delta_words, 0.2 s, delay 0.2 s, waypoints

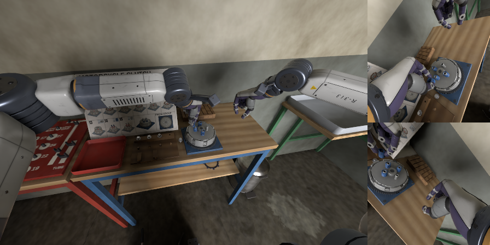R 242 330 441, 0 100 0, -50 0 86, 10, tips 15 29 124, 15 64 125, 6 44 74, -10 40 66, -21 39 60. L 41 342 402, 1 100 0, -45 0 -89, 4, tips 15 -33 125, 16 -59 126, 7 -44 66, -10 -42 59, -22 -41 54. Base. Camera 1308, 0 65 76, 100 0 0

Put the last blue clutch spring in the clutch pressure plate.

R right 1 away 1 cw 1 close 1t500501499i500500500m500500500r500500500l500500500 L right 66 down 10 away 20 ccw 16 close 4t501490497i502510496m500499497r500499498l500500499 B499500500
